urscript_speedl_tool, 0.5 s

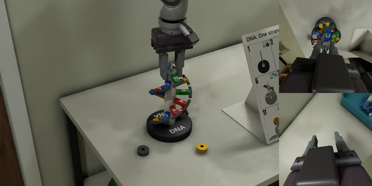R 912 517 1391, 8 80 59, 99 0 -14, 60. L 75 536 911, 0 100 0, 96 0 27, 31. Base. Camera 1522, -1 55 84, 100 1 0

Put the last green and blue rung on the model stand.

speedl(in_tool([0.000, 0.000, 0.000, 0.00, 0.00, 0.00]), a=5) # right
rq_move(93) # right
speedl(in_tool([0.000, 0.000, 0.001, 0.00, 0.00, 0.00]), a=5) # left
rq_move(107) # left
set_base([0.000, 0.000, 0.000])
